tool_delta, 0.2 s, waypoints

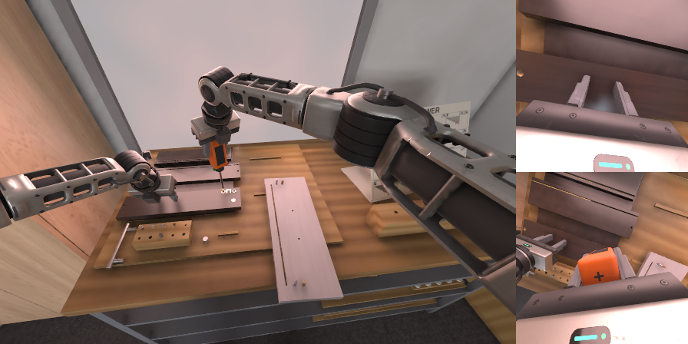R -125 327 473, -22 93 29, 79 -1 61, 42. L -299 488 429, -3 93 36, 100 0 7, 44. Base. Camera 542, 0 66 75, 100 0 0

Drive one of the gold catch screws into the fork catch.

R501501504495500513490 L492499515499498500499 B500500500
